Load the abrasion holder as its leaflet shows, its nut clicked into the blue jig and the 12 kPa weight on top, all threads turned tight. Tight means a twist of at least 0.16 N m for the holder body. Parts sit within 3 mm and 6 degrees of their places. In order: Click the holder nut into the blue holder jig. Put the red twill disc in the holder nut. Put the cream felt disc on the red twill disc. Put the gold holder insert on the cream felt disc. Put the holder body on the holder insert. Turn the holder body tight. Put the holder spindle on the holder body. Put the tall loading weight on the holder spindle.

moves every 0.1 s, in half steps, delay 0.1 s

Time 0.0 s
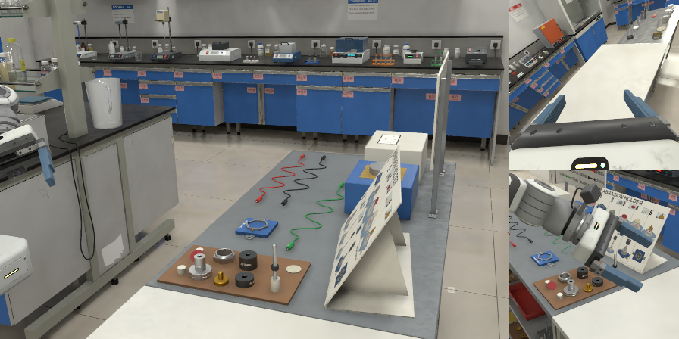C518 R402570446538547420408528472110e302504529

hold
B503500500
B511500500
B521500500
B531500500
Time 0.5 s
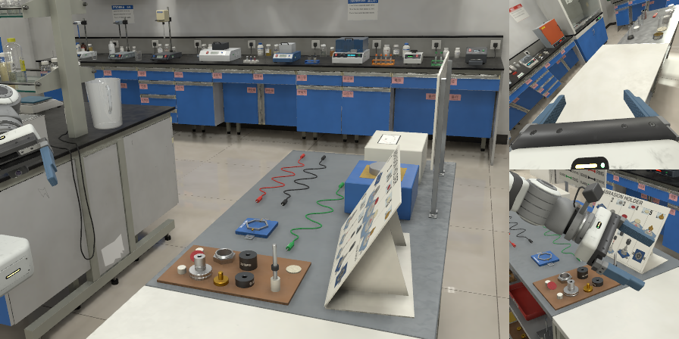C518 R406569445538547420408528472110e306504527

B540500500
B546500500
B549500501
B549500501
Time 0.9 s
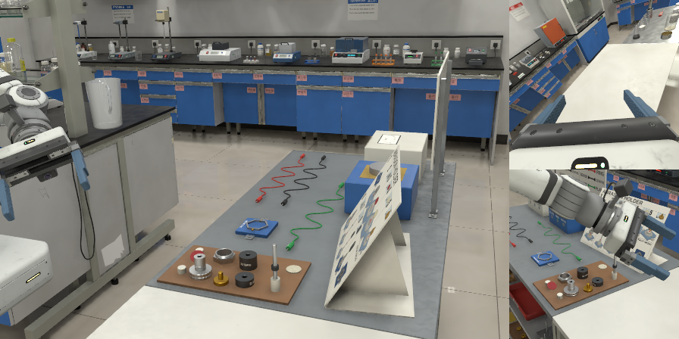C518 R420570439538547420408527472110e318504523

B547500501
B542500501
B534500501
B524500501
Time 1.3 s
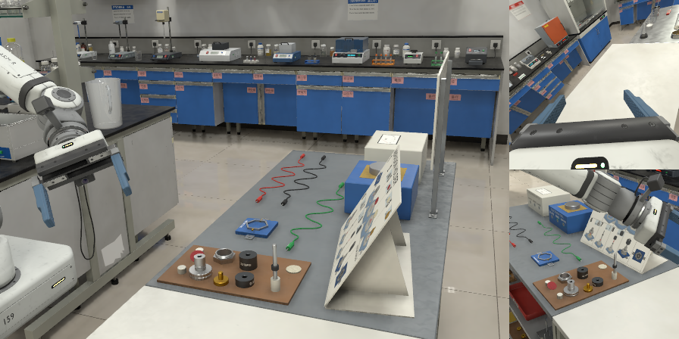C518 R439570432538547420408527472110e339504515

B513500501
hold
hold
hold
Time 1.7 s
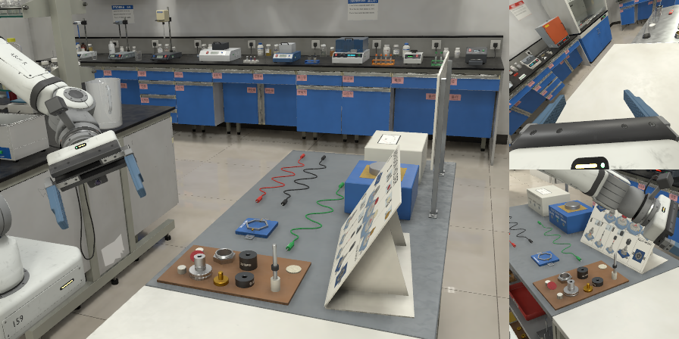C518 R442570431538547420408527472110e342504513

hold
R505508514500498502500 B500500500
R510516533500494502495
R518530561500486504500
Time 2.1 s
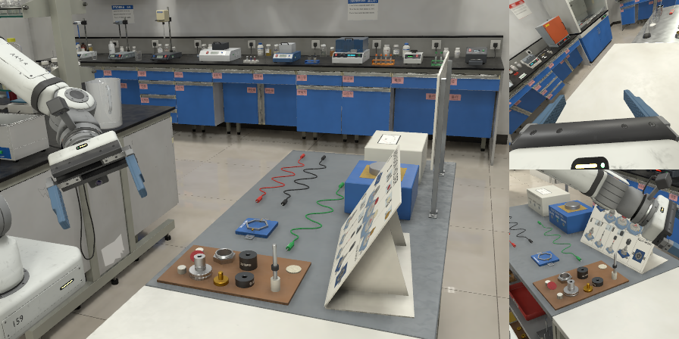C518 R442571433539547421408527471110e342504513

R525542584500480506493
R528550598500476508500
R532554600501474510496
R532554602501472510500
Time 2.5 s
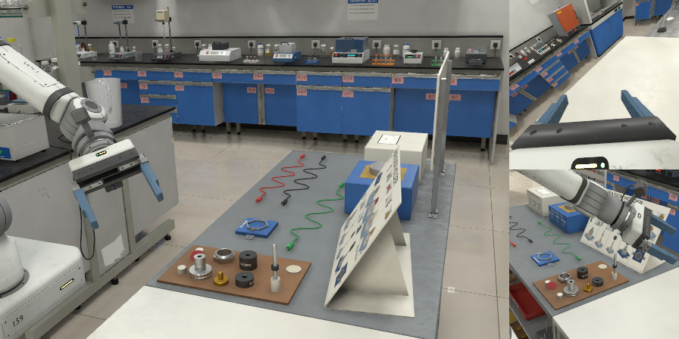C518 R448581453549549428413522456097e341504512

R532554604501470510497
R532554606499468512500
R532554606499468512496
R532554604501466512500
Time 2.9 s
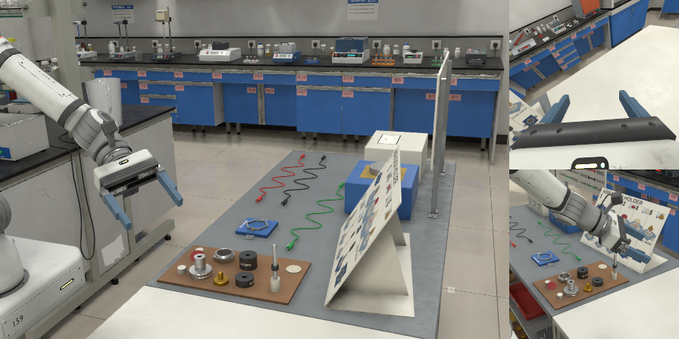C518 R453590471558552437421515440090e344504511

R532554606501466512496
R532556606501466512500
R532556606501466512496
R530554606501466512500
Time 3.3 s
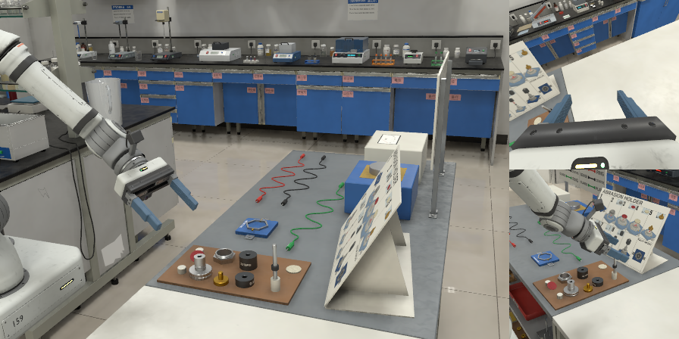C518 R460602495567558453438509422082e354504512

R530554606499464512496
R530554608499466512500
R530556608501466512496
R530554608501466512500
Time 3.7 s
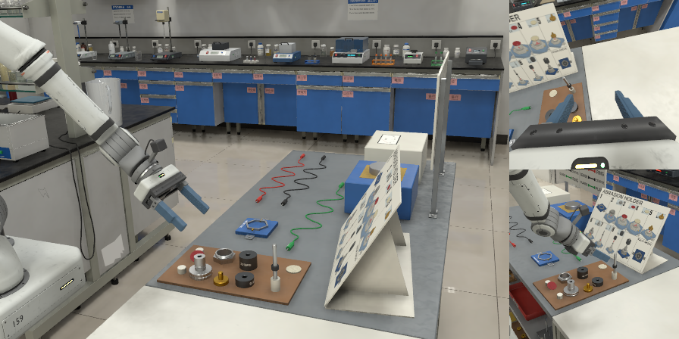C518 R466613517571564469457504410074e366506516

R528554606501468512496
R528552606501470512500
R528554606499470510496
R528554606499470510500
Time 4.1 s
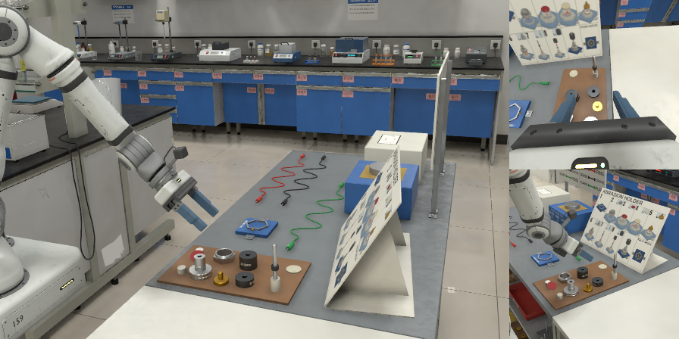C518 R471623536570569483475501403066e375508522

R528554606501474510496
R526554602502478508500
R524554592502482506500
R518548563502488504500
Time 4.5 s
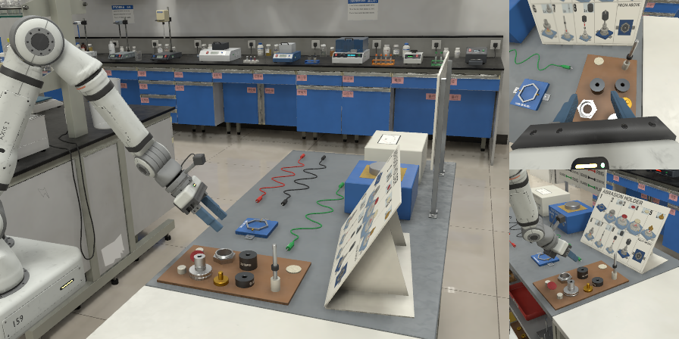C518 R476634557568573494492500400062e387515532

R510536533
R503520510
hold
hold
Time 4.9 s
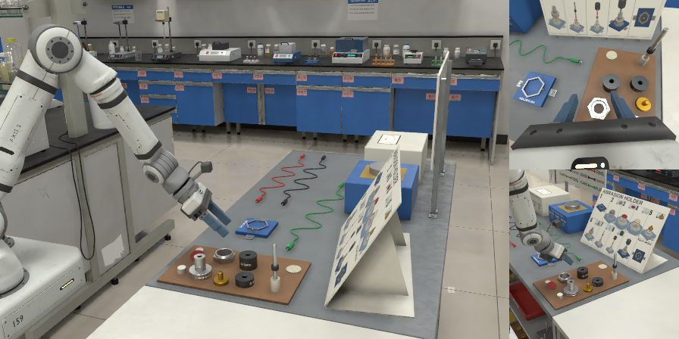C518 R478641563567574497495500400062e394520538

hold
R496512496500498500500
R494526494500496500500
R494538492500494500500
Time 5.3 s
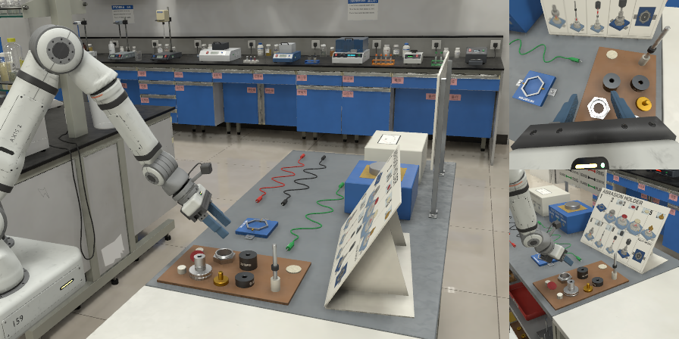C518 R477642563567574498496500400062e394520538

R496544494
R496548496498498500500
R498546498498498500500
R498534500
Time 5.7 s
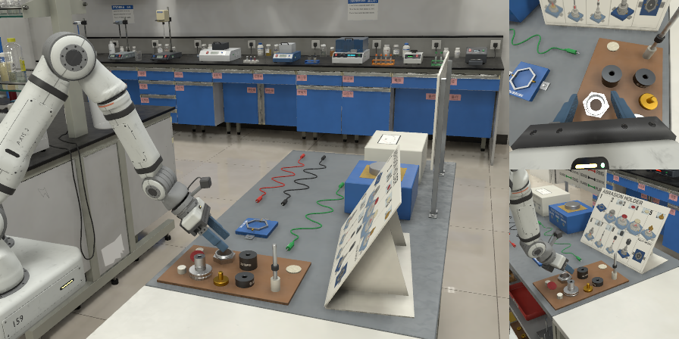C518 R477651562568574499499500400062e400524541

R500522498
R498512498
R500504500
hold
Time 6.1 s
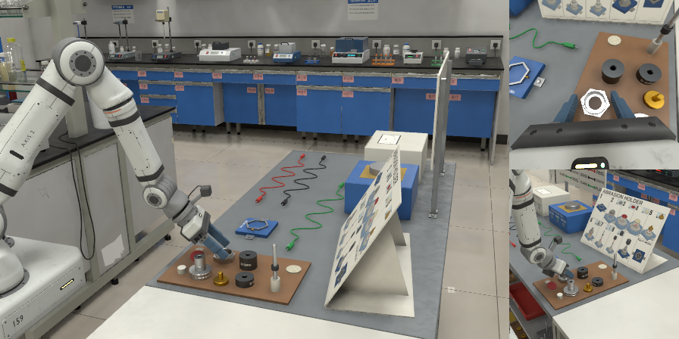C518 R476656562568574499500500400062e403527543

R500500500500500500475
R500500500
hold
hold
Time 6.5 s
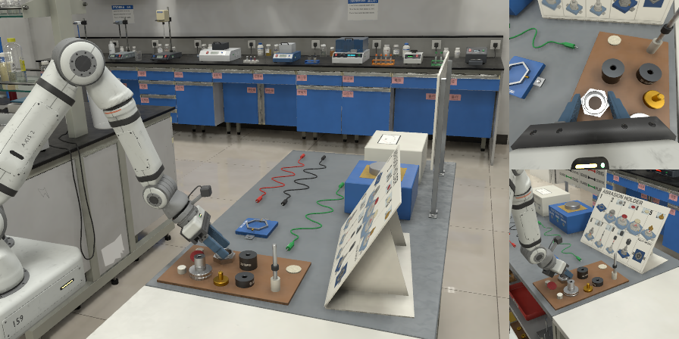C518 R476656562568574499500500400046e404527543

hold
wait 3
R500482500
R500466504500502500500
R504460528500514498500
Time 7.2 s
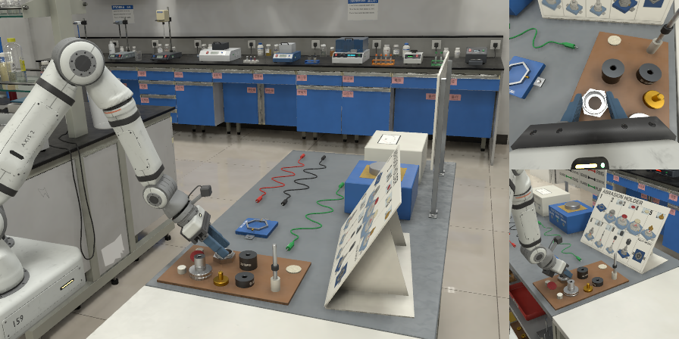C518 R477655562568574499499500400045e403527542

R507468555500528498500
R510476573500540500500
R507480577502548500500
R505486576502554500500
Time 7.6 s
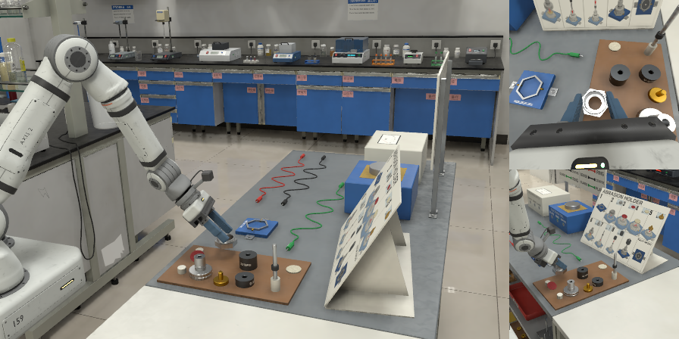C518 R478647573566573485478499402045e398528551

R507488587500556500500
R506490593500554500500
R501498578500538500500
R501506550
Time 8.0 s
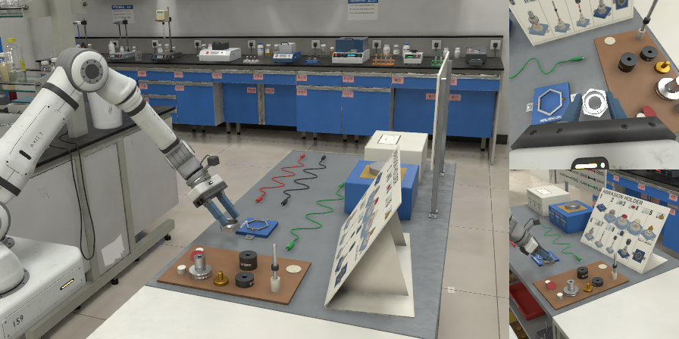C518 R479645588557573463447499415045e399536563

R503506522502504500500
hold
hold
hold
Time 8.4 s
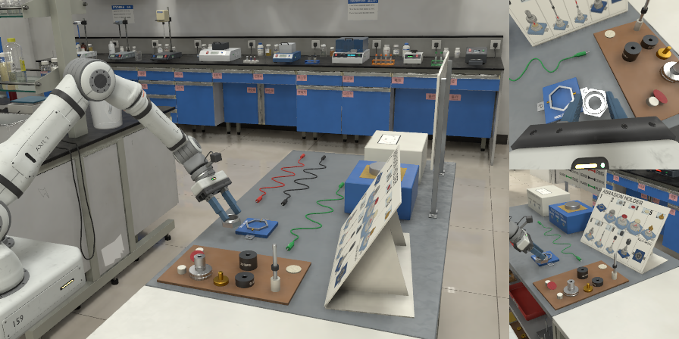C518 R479646595554574459440500420045e401541568

R523504515
R546510533
R557514544
R557514544
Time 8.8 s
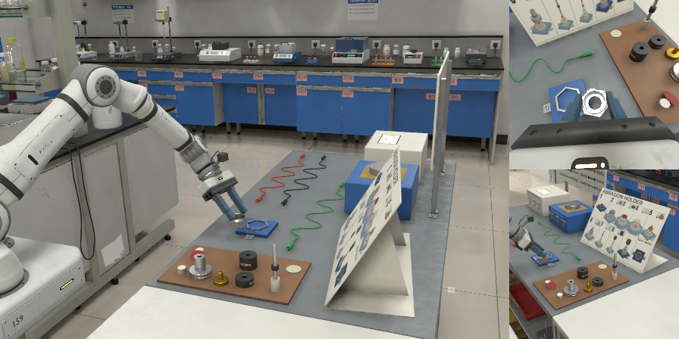C518 R487648601554574459440499420045e405548571

R552510537
R546512533
R533512524
R521512517
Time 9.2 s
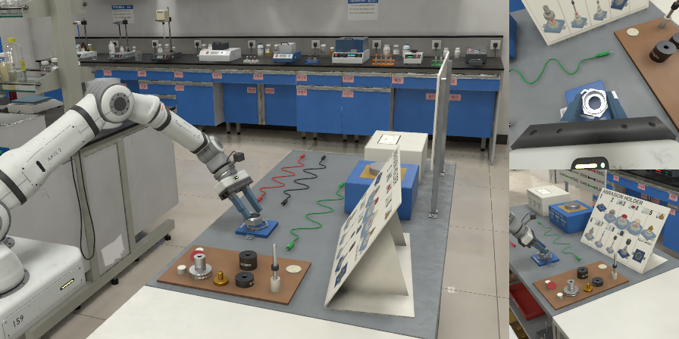C518 R496651608554574459440499420045e410558574

R511512509
R504512502
R500516500
R498518500
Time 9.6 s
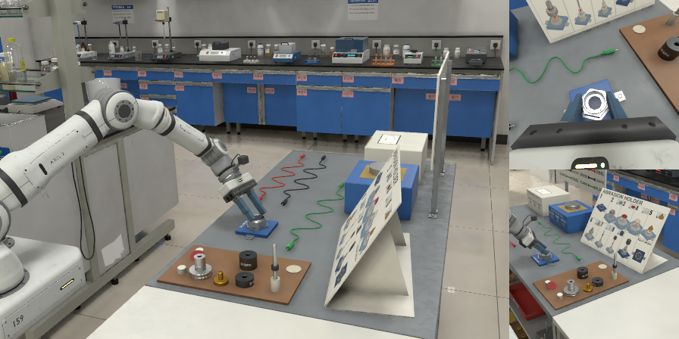C518 R497654609554574459440500420045e411561575

R500522500
R502524496500502500500
R500524498
R500526498
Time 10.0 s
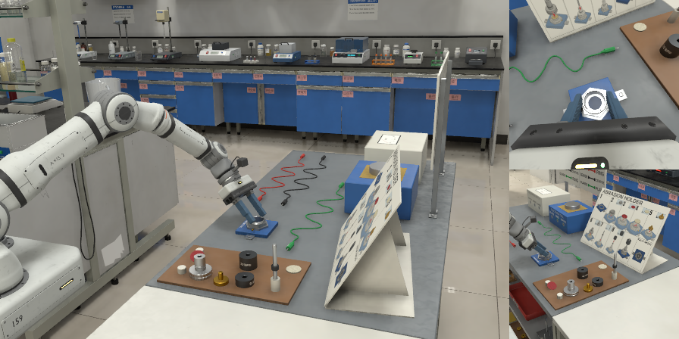C518 R497655609555573459440500420045e411562576

hold
R500522498
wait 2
R500510498
R500500498
R500496498
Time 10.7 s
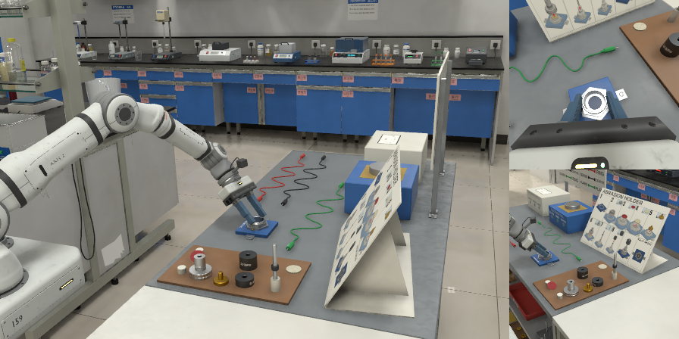C518 R497656609555573459440500420045e411563576

R500494498
hold
hold
R500494498498500500515
hold
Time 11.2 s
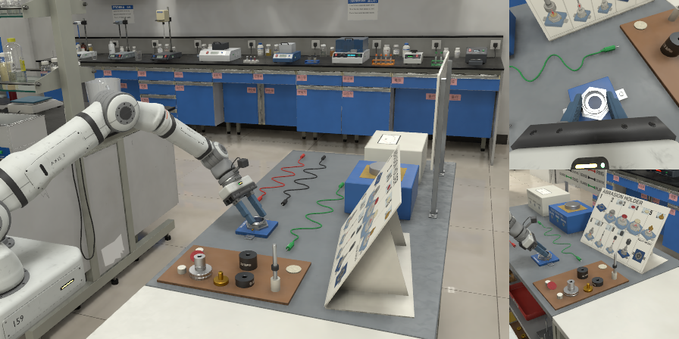C518 R497656609554574460440500420045e411562576

hold
hold
hold
hold
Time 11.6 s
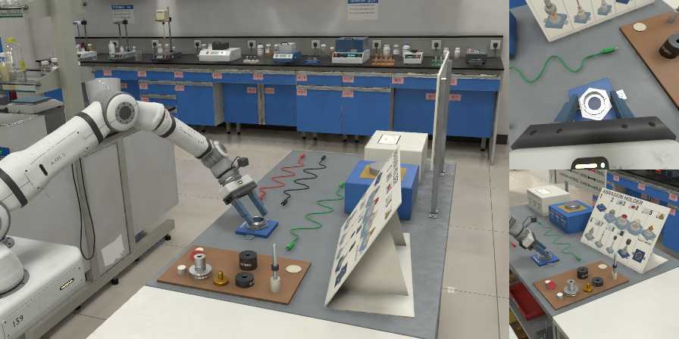C518 R497655609554574459440500420060e411562576

R498492498
R498476498
R487468483504506502500
R463472456514518505500
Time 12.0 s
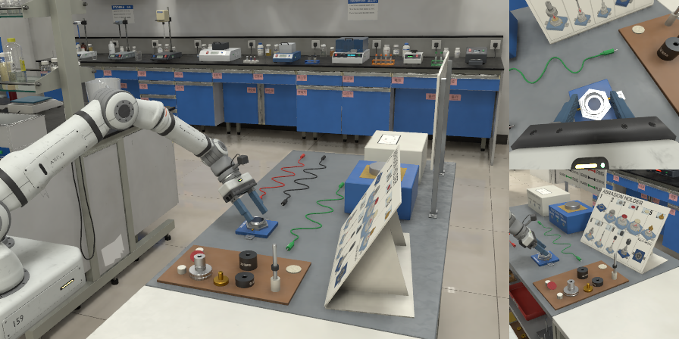C518 R496651608553574459439500421060e410559574

R442482430522532507497
R433490422527540510500
R431498422531544512500
R432502424531546512500
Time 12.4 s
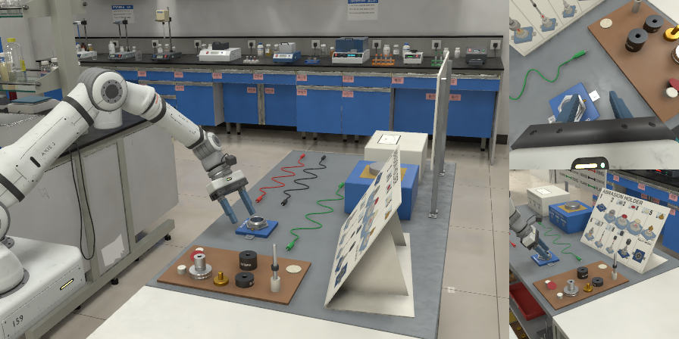C518 R486649595541582461423508436057e408547567

R434500426531548512500
R434500430531548512500
R434500428533546512497
R432500424533546512500
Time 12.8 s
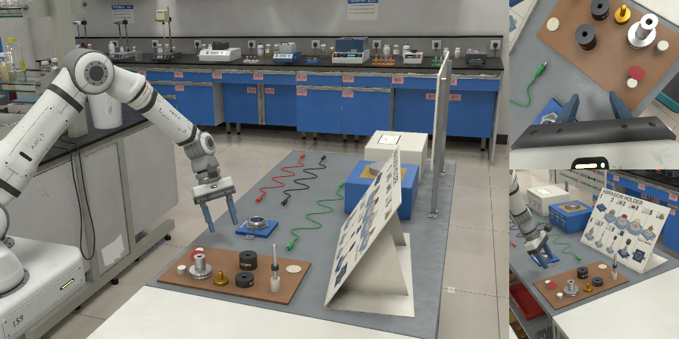C518 R472649580523593470406512467054e404535556

R431500422529542512500
R432502424523536509500
R444508436516526507500
R466518460508512504500
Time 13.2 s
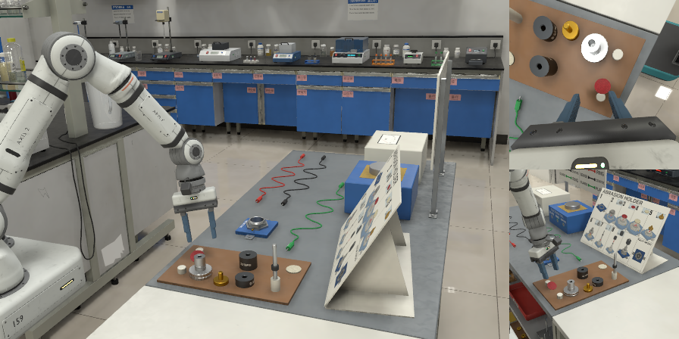C518 R458649564510598484401510497054e399524542

R487520483502502502497
R496512496500500502497
hold
hold
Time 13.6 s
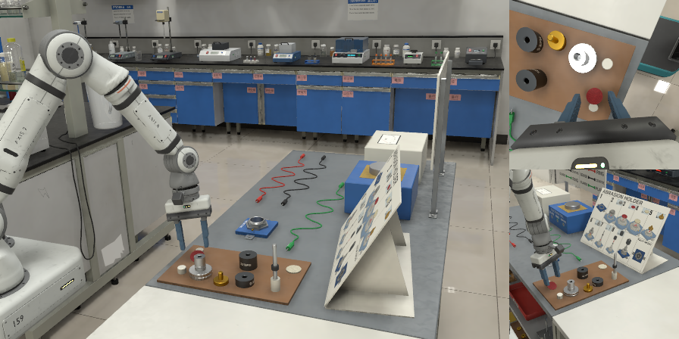C518 R455652561508599486400508500051e398523539

hold
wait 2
R502514500496514500500
R502528502494528502500
R502534502494528502500
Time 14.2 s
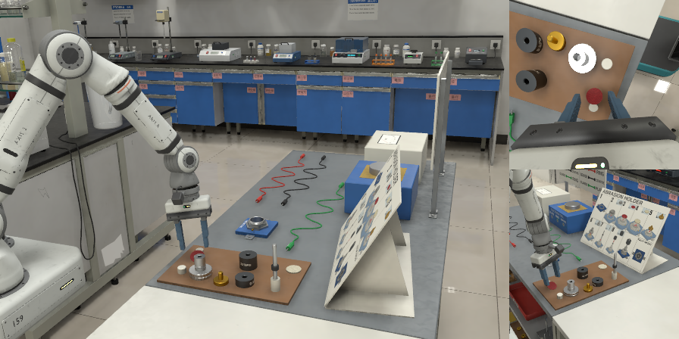C518 R455653561507599485400508503051e399523540

R502530500496520502500
R500522500498510500500
R502516500498504500500
R500508500
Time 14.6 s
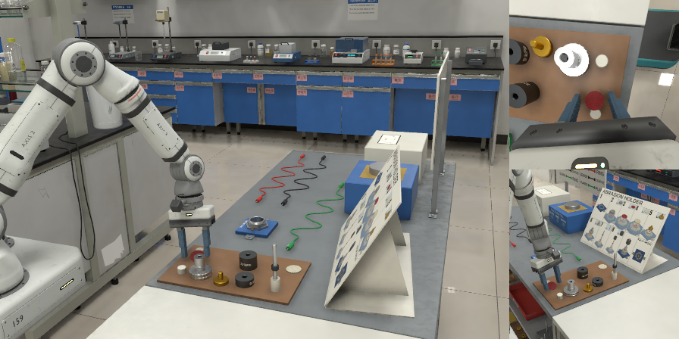C518 R456659561504598481402508518051e404528543

hold
hold
R500500500500500500484
R500500500
hold
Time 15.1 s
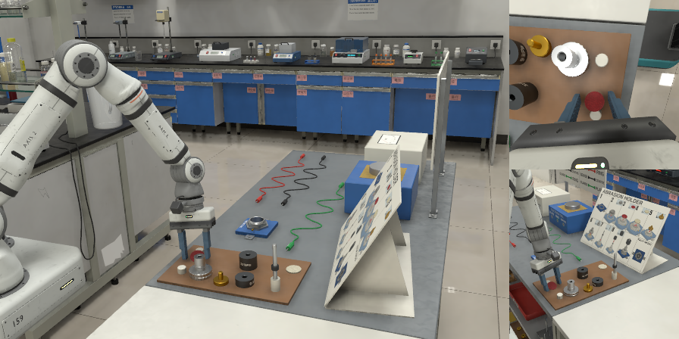C518 R456660561504598480402508519051e405529544

hold
hold
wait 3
R500492500
R500482500
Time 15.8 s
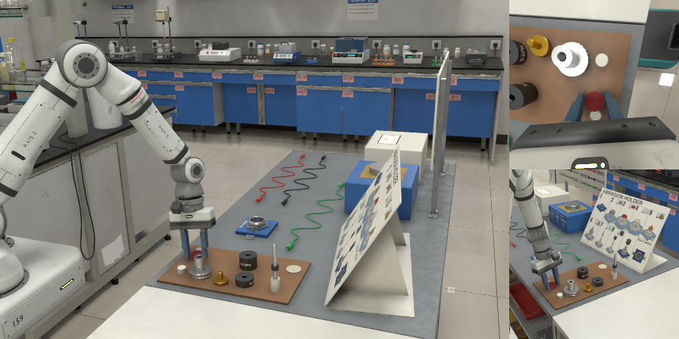C518 R456660561504598480402508519037e405529544

R498468500
R500458502500498500500
R511450513496486498500
R524450528492472496500
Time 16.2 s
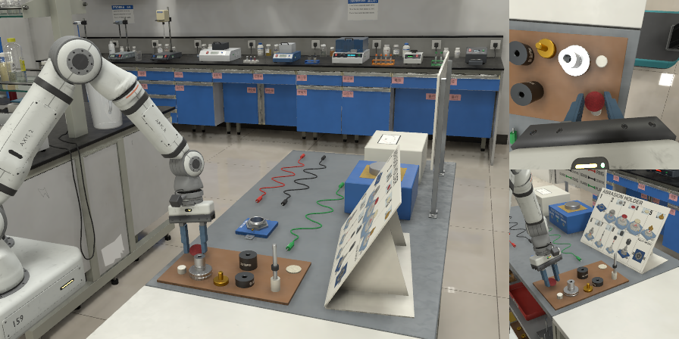C518 R456654561504598480402508518037e401526542

R538466542486452493500
R545486549483434491500
R549498551481426489500
R547500551481424489500
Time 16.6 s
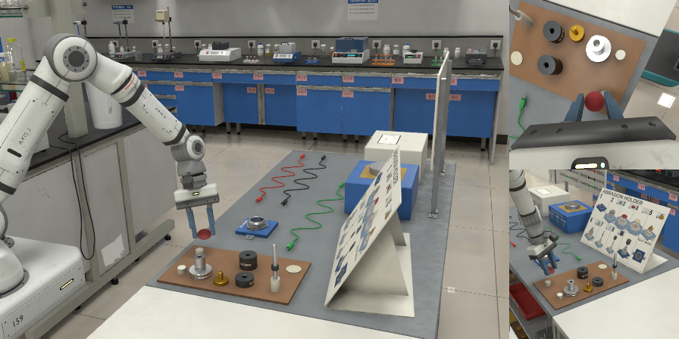C518 R463647569515596475402512486037e399526545

R543498551481424489500
R543498551481424489500
R543498551483424487500
R543498553483424487500
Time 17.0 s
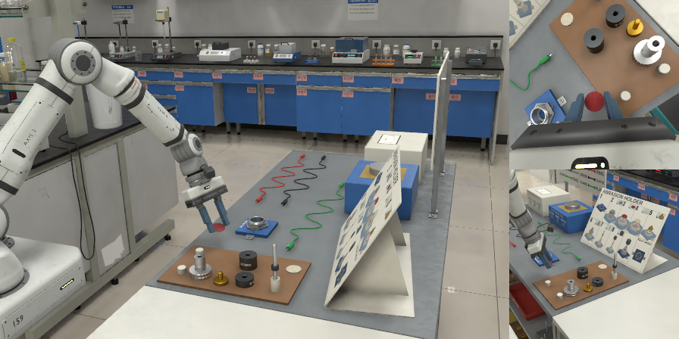C518 R472647579536590477425513435037e399529551

R543496555483424489500
R545498557481424489500
R548500561483428489500
R546500563485434489500
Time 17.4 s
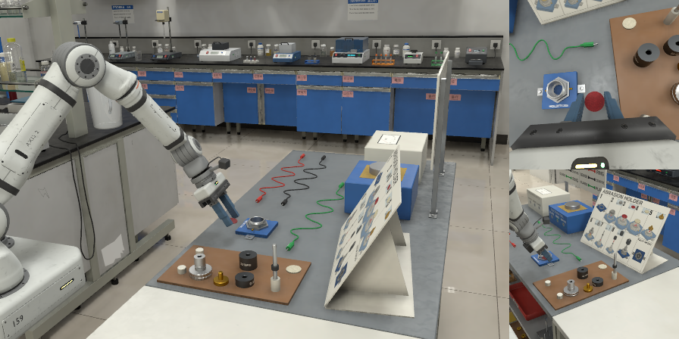C518 R481647590552585490471506405037e400531554

R537506550491458491500
R524512532
R513508515
R504502504
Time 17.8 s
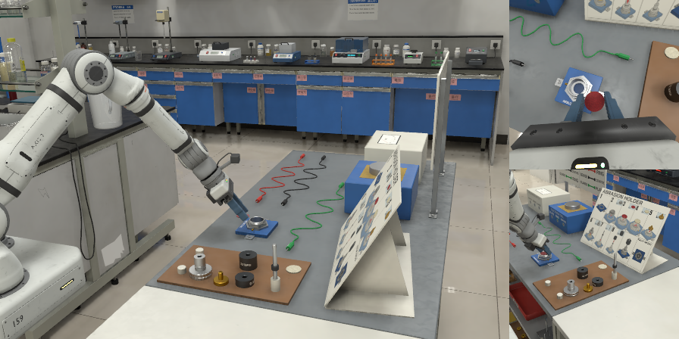C518 R489649601558582501502500400037e404535557

R500498500
hold
R502500502
R515504515
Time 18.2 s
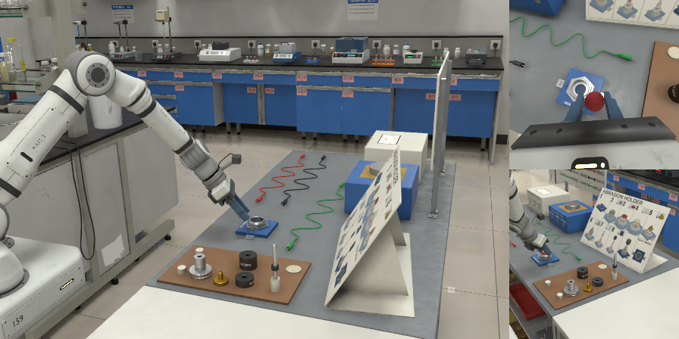C518 R489649601558581501502500400037e404536557

R528508528
R534512534
R532510532
R525510526
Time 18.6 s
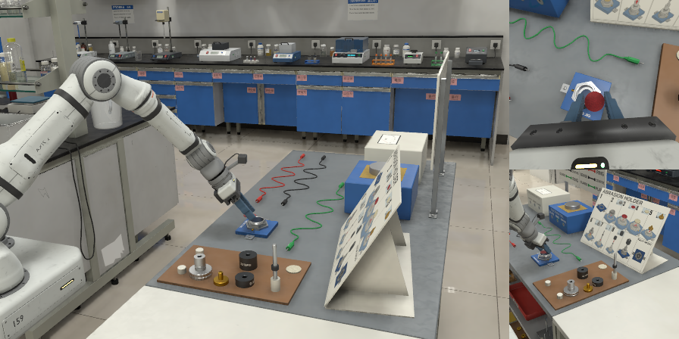C518 R494651606558582501502500400037e407540560

R519512519
R509512511
R504512502
R500510500
